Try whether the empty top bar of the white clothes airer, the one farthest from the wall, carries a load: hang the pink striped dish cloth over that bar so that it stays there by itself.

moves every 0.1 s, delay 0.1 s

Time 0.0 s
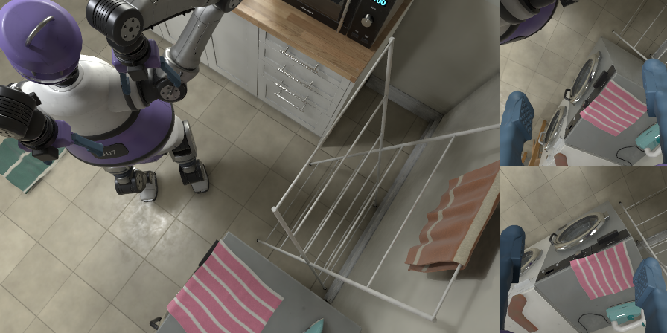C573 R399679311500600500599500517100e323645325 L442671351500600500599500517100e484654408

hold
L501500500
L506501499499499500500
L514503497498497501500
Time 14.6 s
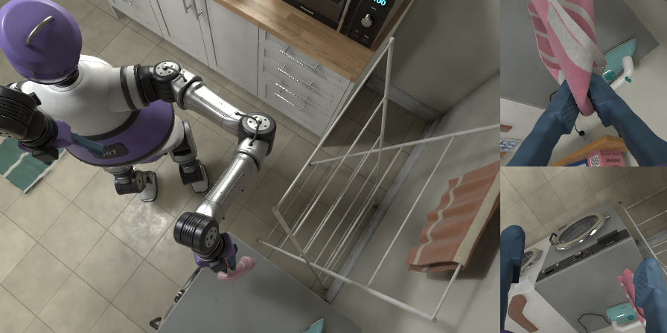C573 R399679311500600500599500517100e323645325 L488714250526591467590489542002e502698333

L531454498490489494500
L534456499490489494500
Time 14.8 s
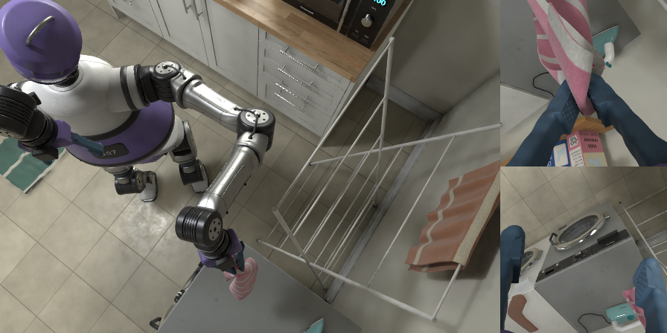C573 R399678311500600500599500517100e323645325 L494703249532587463586489550002e502694334

L536458501490490495500
L538460503490490495500
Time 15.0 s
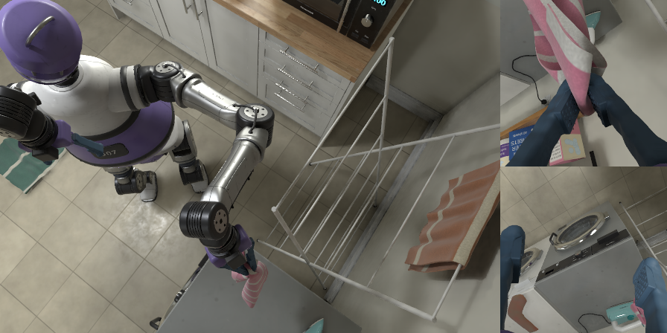C573 R399679311500600500599500517100e323645325 L502693249539583460581490558002e501691336

L540462505491490494500
L542465508491490494500
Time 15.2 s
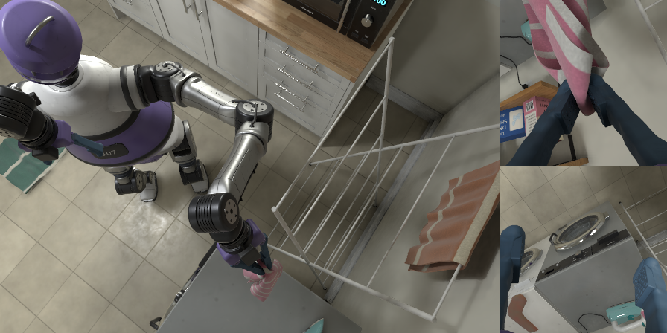C573 R399679311500600500599500517100e323645325 L511685250545578457576492564002e501688337

L543468511490491495500
L544471515491491495500
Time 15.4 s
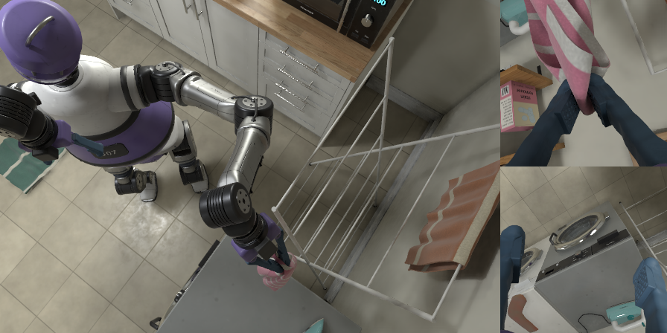C573 R399679311500600500599500517100e323645325 L520677252551573455571493570002e502686340

L545473518491491495500
L545476521492491495500
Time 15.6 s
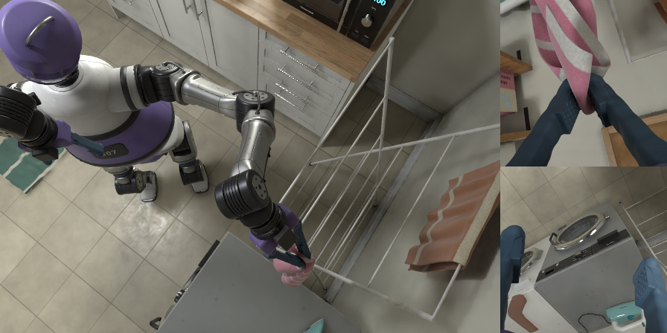C573 R399679311500600500599500517100e323645325 L530671256557569454566496575002e503685342

L544480525493492496500
L542484529495495497500
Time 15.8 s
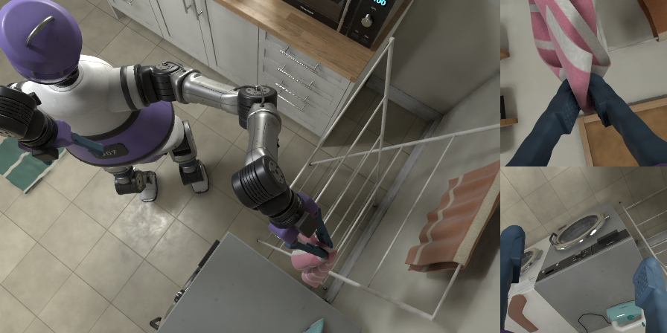C573 R399679311500600500599500517100e323645325 L541665261562564454560499580002e505684346

L541488534
L538491538
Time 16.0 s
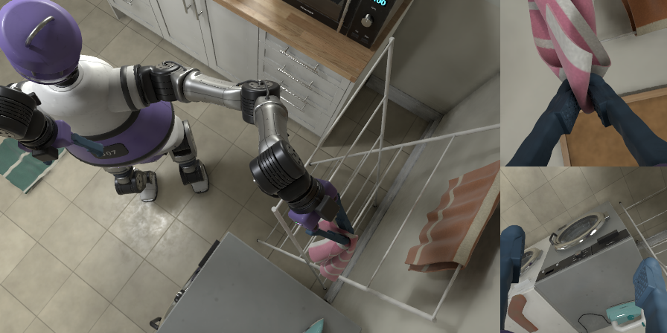C573 R399679311500600500599500517100e323645325 L550662268564562454558500581002e507685351

L535494540
L531498543
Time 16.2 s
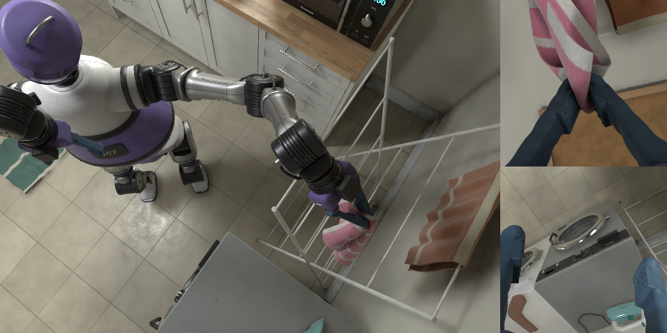C573 R399679311500600500599500517100e323645325 L558661276564562454558500581002e510686356

L527500546
L522503549
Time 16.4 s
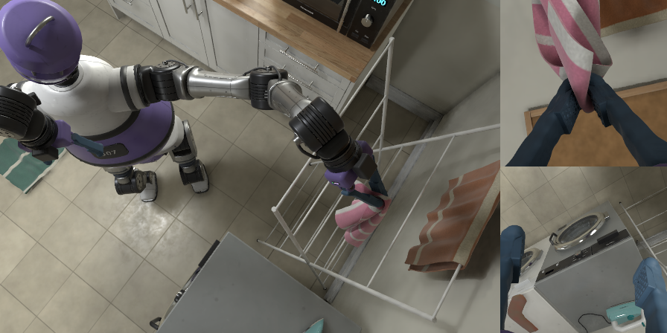C573 R399679311500600500599500517100e323645325 L565660286564561454558500581002e513688362

L518506550
L512509551
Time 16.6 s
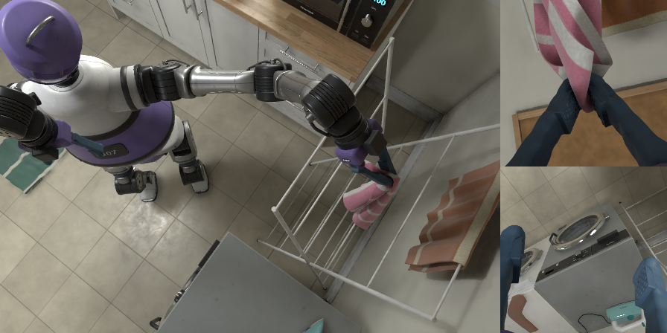C573 R399679311500600500599500517100e323645325 L570661298564561454558500581002e516692369

L505511552501500501500
L496514551501500502500
